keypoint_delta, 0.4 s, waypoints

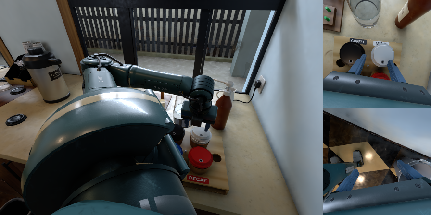R 181 930 -404, 1 100 -1, 36 -1 -93, 110. L 134 405 428, 12 95 30, 95 -1 -32, 62. Base. Head 70 36. Camera 1418, 0 59 80, 100 0 0

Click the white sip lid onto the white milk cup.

R500500500 L507501510512505478478505491 B500500500
